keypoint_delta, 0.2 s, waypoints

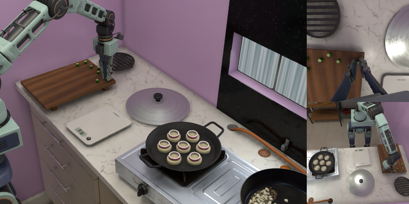R -192 1027 1676, -1 100 0, 84 1 -55, 12. Base. Camera 1101, 1 57 82, 100 -2 0

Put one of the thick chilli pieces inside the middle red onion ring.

R500482500504500498496500502 B500500500
